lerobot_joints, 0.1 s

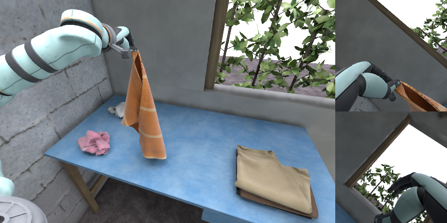R joints 29 62 -14 119 51 -43 52, 538 -234 1227, 62 35 -70, 69 19 70, 47, tips 13 9 105, 18 69 105, 3 69 105. L joints 50 89 -17 118 70 -82 81, 513 377 1371, 59 13 -79, -78 -17 -61, 0, tips 26 -48 99, 16 -46 105, 4 -31 98. Torso joints 367. Base. Head 26 34. Camera 85 39 1515, 73 36 -58, 43 -90 -1
{"right_j1.pos": 29.0, "right_j2.pos": 62.2, "right_j3.pos": -14.4, "right_j4.pos": 118.9, "right_j5.pos": 50.5, "right_j6.pos": -43.2, "right_j7.pos": 51.8, "right_grip.pos": 58, "right_thumb_x.pos": 12.6, "right_thumb_y.pos": 9.5, "right_thumb_z.pos": 104.5, "right_index_x.pos": 17.8, "right_index_y.pos": 68.7, "right_index_z.pos": 105.0, "right_middle_x.pos": 3.3, "right_middle_y.pos": 69.0, "right_middle_z.pos": 105.1, "left_j1.pos": 50.4, "left_j2.pos": 89.1, "left_j3.pos": -17.4, "left_j4.pos": 117.7, "left_j5.pos": 70.4, "left_j6.pos": -81.9, "left_j7.pos": 81.1, "left_grip.pos": 0, "left_thumb_x.pos": 26.0, "left_thumb_y.pos": -47.7, "left_thumb_z.pos": 98.7, "left_index_x.pos": 16.4, "left_index_y.pos": -45.7, "left_index_z.pos": 105.5, "left_middle_x.pos": 4.2, "left_middle_y.pos": -31.2, "left_middle_z.pos": 98.5, "t1.pos": 366.8, "forward.pos": 0.0, "left.pos": 0.0, "turn_left.pos": 0.0, "pan.pos": 25.8, "tilt.pos": 34.4}

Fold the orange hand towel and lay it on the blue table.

{"right_j1.pos": 29.0, "right_j2.pos": 62.2, "right_j3.pos": -14.3, "right_j4.pos": 119.0, "right_j5.pos": 50.5, "right_j6.pos": -43.2, "right_j7.pos": 51.8, "right_grip.pos": 58, "right_thumb_x.pos": 12.2, "right_thumb_y.pos": 9.1, "right_thumb_z.pos": 104.4, "right_index_x.pos": 17.8, "right_index_y.pos": 68.9, "right_index_z.pos": 104.8, "right_middle_x.pos": 3.3, "right_middle_y.pos": 69.1, "right_middle_z.pos": 105.0, "left_j1.pos": 52.2, "left_j2.pos": 88.5, "left_j3.pos": -17.7, "left_j4.pos": 119.0, "left_j5.pos": 71.1, "left_j6.pos": -84.0, "left_j7.pos": 82.7, "left_grip.pos": 0, "left_thumb_x.pos": 19.7, "left_thumb_y.pos": -72.0, "left_thumb_z.pos": 80.4, "left_index_x.pos": 15.5, "left_index_y.pos": -17.4, "left_index_z.pos": 88.2, "left_middle_x.pos": 4.2, "left_middle_y.pos": -31.1, "left_middle_z.pos": 98.5, "t1.pos": 366.8, "forward.pos": -0.1, "left.pos": 0.1, "turn_left.pos": 0.0, "pan.pos": 25.6, "tilt.pos": 34.3}
